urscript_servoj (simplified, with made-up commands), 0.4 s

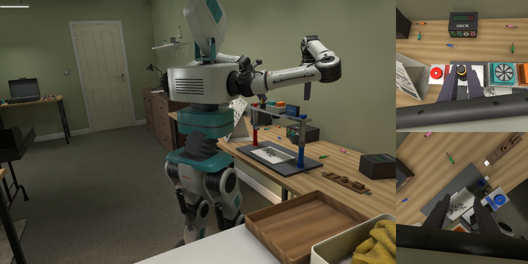R joints 125 77 -101 108 -74 110 -69, 370 -401 336, 0 0 -100, -98 -20 0, 54. L joints 111 -7 -90 103 -106 85 -86, 400 -150 309, 55 -18 -81, -32 -95 -1, 18. Torso joints 381. Base. Camera -952 -764 576, 74 61 -29, 62 -78 -7
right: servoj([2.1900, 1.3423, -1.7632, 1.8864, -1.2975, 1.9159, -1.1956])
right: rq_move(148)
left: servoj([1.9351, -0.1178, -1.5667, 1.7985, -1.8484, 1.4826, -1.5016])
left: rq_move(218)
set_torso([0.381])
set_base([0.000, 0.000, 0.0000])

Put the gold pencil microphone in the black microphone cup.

right: servoj([2.1890, 1.3416, -1.7639, 1.8843, -1.2982, 1.9150, -1.1972])
left: servoj([1.9217, -0.1218, -1.5860, 1.8012, -1.8641, 1.4714, -1.4925])
left: rq_move(255)
